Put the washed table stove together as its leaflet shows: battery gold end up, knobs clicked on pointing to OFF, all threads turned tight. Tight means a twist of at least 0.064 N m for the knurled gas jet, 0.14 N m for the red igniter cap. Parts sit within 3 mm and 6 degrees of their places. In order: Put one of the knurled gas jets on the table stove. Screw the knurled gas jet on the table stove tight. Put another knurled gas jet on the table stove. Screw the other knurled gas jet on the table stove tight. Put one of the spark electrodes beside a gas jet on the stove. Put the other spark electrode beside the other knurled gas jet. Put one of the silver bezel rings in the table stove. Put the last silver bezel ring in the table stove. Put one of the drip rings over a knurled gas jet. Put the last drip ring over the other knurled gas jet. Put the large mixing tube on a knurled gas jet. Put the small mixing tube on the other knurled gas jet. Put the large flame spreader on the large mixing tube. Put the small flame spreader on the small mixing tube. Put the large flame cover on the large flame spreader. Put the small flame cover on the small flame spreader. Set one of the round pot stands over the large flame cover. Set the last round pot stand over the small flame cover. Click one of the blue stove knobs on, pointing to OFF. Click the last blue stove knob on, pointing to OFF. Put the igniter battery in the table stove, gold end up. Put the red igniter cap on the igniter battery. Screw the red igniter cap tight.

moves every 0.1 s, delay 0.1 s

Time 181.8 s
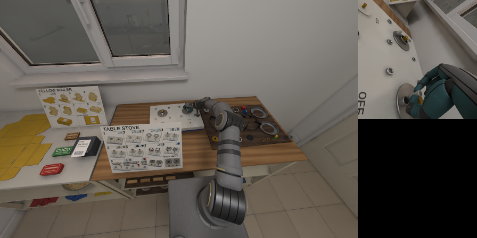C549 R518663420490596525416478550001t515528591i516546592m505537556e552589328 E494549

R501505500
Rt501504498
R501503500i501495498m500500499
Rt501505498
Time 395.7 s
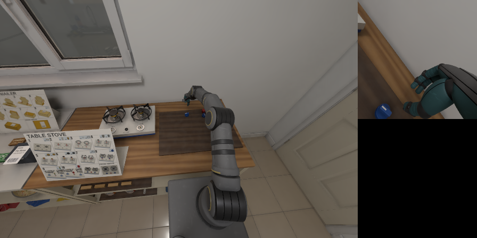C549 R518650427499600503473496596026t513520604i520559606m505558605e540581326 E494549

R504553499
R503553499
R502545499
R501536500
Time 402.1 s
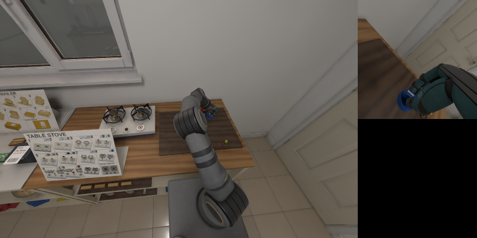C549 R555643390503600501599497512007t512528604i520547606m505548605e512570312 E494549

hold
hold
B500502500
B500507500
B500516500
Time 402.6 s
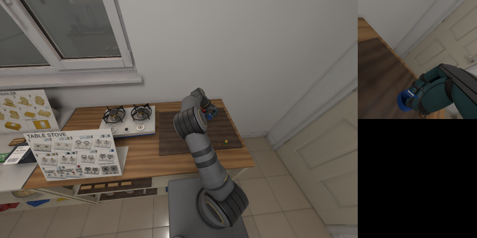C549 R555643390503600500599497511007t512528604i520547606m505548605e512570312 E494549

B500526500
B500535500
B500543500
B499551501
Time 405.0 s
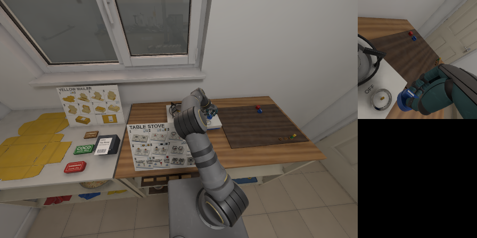C549 R556643390504600500599496511007t512528604i520547606m505548605e512570313 E494549

hold
hold
hold
hold
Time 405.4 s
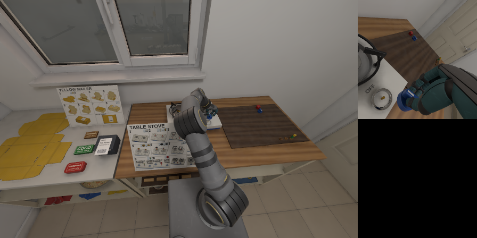C549 R555643390503600500599497511007t512528604i520547606m505548605e512570312 E494549

hold
R502506500
R503513500
R505523501
R506528501500501500500
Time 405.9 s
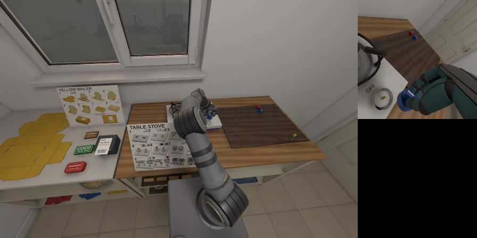C549 R556645390503600500599497512007t512528604i520547606m505548605e512571313 E494549

R506526501
R505519500
R503510500
hold
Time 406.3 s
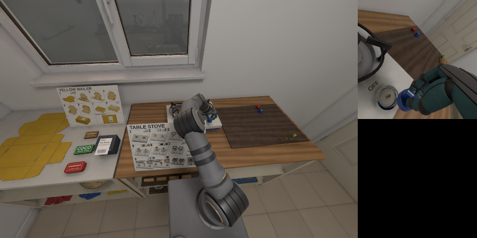C549 R557653390503600500599497511007t512528604i520547606m505548605e511575316 E494549

hold
hold
R500502509500502500500
R500506517500504500500
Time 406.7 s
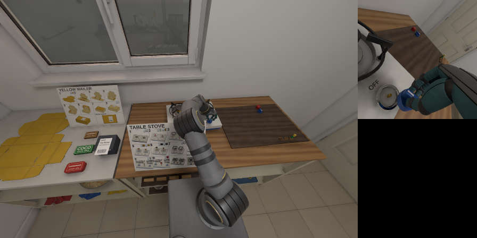C549 R558655390503600500599497511007t512528604i520547606m505548605e511575316 E494549

R500512519500505500500t503516495i498490496m500493497
R500516514500504500500
R500514507
R500510502
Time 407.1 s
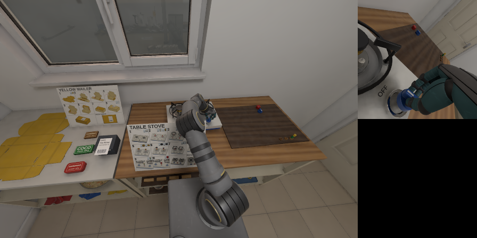C549 R557659396504600500600496506007t513528604i521546606m506548605e513582321 E494549

R500506501
R500504500
hold
hold
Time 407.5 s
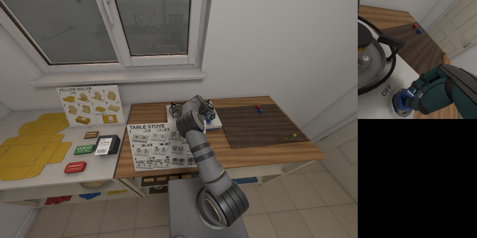C549 R557661396504600500600496505007t513528604i521546606m506548605e513584322 E494549

hold
hold
R501501500
R501502500
R501504500
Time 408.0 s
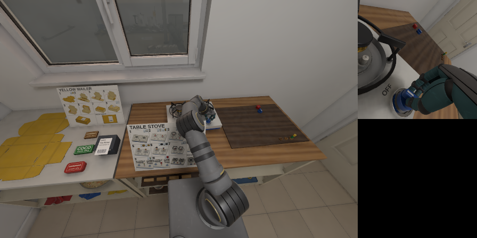C549 R557661396504600500600496505007t513528604i521546606m506548605e513584322 E494549

R501505500
R500506500
R500506500
R500506500
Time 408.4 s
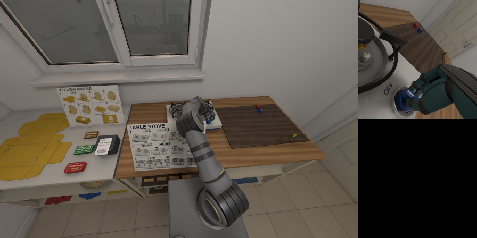C549 R557663396504600500600496505007t513528604i521546606m506548605e513585322 E494549

R501508500t504516494
R501510500
R501511500
R501513500
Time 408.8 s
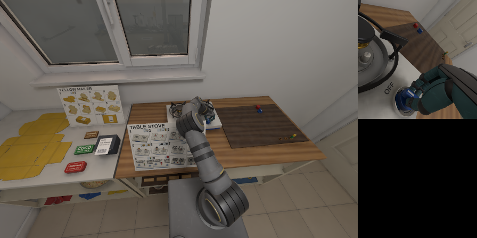C549 R558664397504600501600496505007t513528604i521546606m506548605e513585323 E494549

R500514500t502516495i498492497m499493497
R501501501
hold
hold
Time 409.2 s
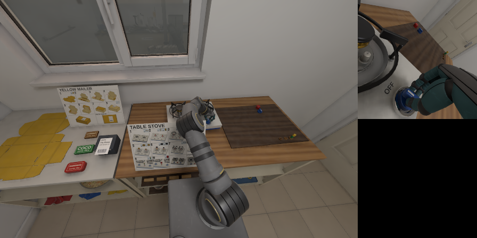C549 R557664397503600501600497505007t513527604i521546606m505548605e513585323 E494549

R500501500500500500500
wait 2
R500500500
R500498500
hold
R501498500
hold
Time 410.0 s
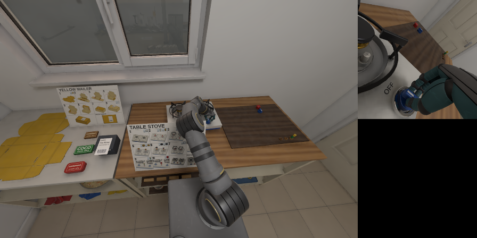C549 R557663396503600500600497505007t512527604i521546606m505548605e513585322 E494549

hold
Rt501508497i499496498m500496498
Rt500501500i500501500m500500501
Rt500499500m500501500
Rt500499500i500502500m500502500
Rt500498500i500502500m500502499
Rt500498500i500503500m500503500
Rt500492500i500511500m500509500
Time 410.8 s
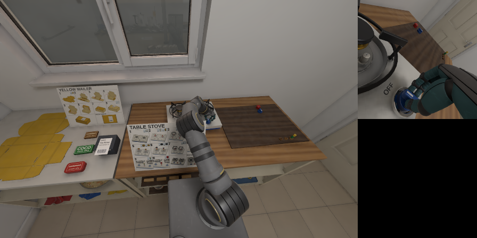C549 R558663396503600500600497505013t512524605i521549606m505550605e513585322 E494549

Rt501494500i499510500
Rt501497500
hold
Rt500501500
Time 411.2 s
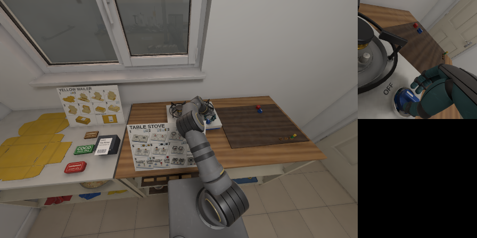C549 R558663396503600500600497505027t513519605i520558606m505558606e513585322 E494549

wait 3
Ri500499500
hold
hold
R500488500t500495500i500505500m500505500
R499476500t500490500i500511500m500510500
R494463503500498500500t500489500i500512500m500511500
R488460505500494500500
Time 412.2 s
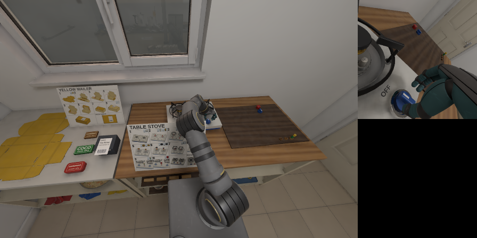C549 R557658396503600500600497505039t513514605i520565606m505565606e513583321 E494549

R486467507500488500500
R486479506499482500500
R488489506499478500500
R487494506500477500500
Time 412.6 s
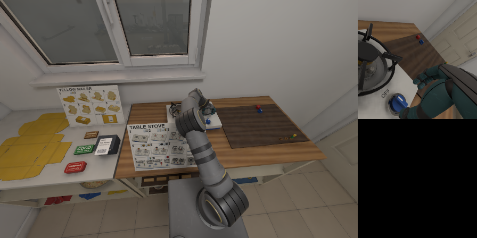C549 R553648398503600501598497520050t513508605i520571606m505570606e513577318 E494549

R486495506500477500500
R485496507500477500500
R485498507500477500500
R484499508500476501500
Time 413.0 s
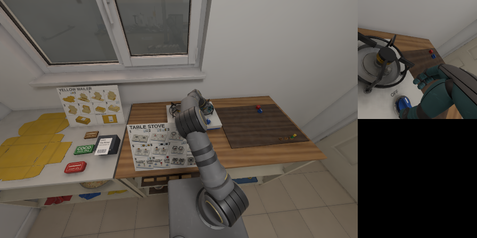C549 R548647401503600501589496546050t513508605i520571606m505570606e513572314 E494549

R482500508500476501500
R483499509500476501500
R483499509500477500500
R483499509500477500500
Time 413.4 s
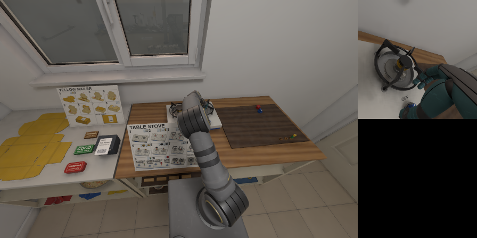C549 R542647403503600502575497566050t513508605i520571606m505570606e514568312 E494549

R482500508500477500500
R483500508500476500500
R482500508500476501500
R483500509500476501500
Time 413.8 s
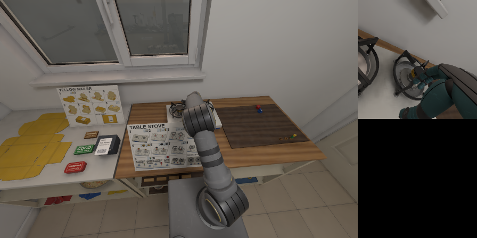C549 R536647406503600502551497586050t513508605i520571606m505570606e518566311 E494549

R482499509500477501500
R483499509500477500500
R482499509500477500500
R483500508500476501500
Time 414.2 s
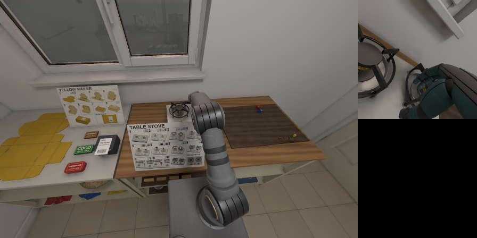C549 R529647409502600502526497597050t513508605i520571606m505570606e524564312 E494549

R482500508500476501500
R483499508500476501500
R482499509500477501500
R482499509500477501500
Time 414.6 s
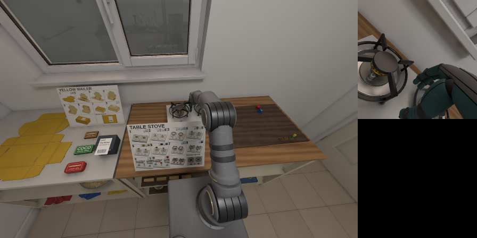C549 R524647411501600502501498600050t513508605i520571606m505570606e532565315 E494549

R482500509500477501500
R483500508500476501500
R483500508500476501500
R483500508500476500500
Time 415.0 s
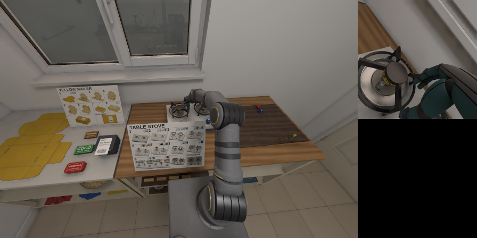C549 R516647415500600502471498596050t513508605i520571606m505570606e541569319 E494549

R482500509500477500500
R482500509500477500500
R482499509500477501500
R483499508500476501500
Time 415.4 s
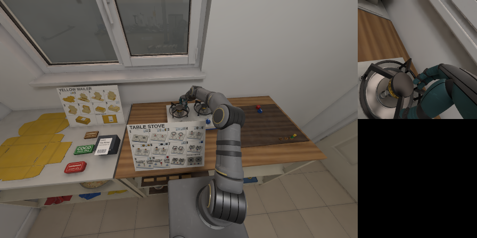C549 R510647418500600502446498584050t513508605i520571606m505570606e546576323 E494549

R483499508500477501500
R484500508500479500500
R487500506500484500500
R491500504500488500500
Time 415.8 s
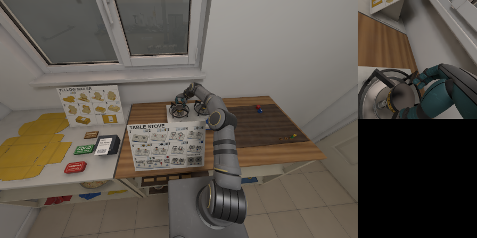C549 R504646421499600502426498567050t513508605i520571606m505570606e545587329 E494549

hold
hold
R500500500
hold
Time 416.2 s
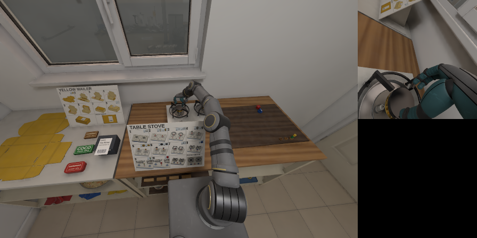C549 R503646421498600501421498561050t513508605i520571606m505570606e542594331 E494549

hold
B500499500
B500494500
B500487500
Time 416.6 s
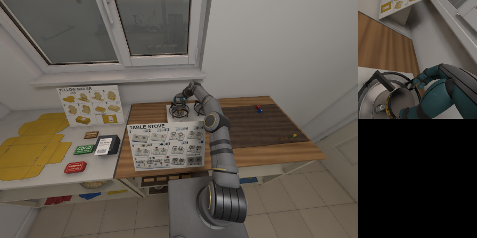C549 R503647421499600501421498561050t513508605i520571606m505570606e542594331 E494549

B500480500
B500473500
B500467500
B500460500
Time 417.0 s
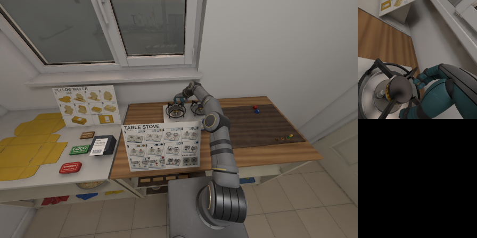C549 R503647421499600501421498561050t513508605i520571606m505570606e541594330 E494549

B500454500
B500448500
B500443500
B499438500
